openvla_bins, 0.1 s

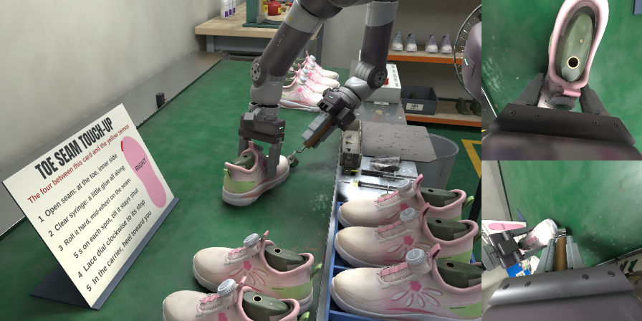R 181 -54 1086, -67 74 5, 59 50 64, 22. L 39 17 995, -10 94 31, -83 -25 50, 68. Base. Camera 512, 0 -89 -46

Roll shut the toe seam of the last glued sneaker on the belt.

126 128 127 128 128 128 33 128 128 128 128 128 128 156 128 128 128
